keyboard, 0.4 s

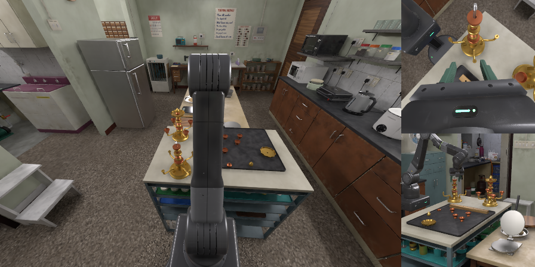R -9 463 580, -41 83 -38, -68 0 73, 57. Base. Camera 679, 0 61 79, 100 0 0

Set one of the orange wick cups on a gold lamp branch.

> d73 f31 w51 i6 q17 l5
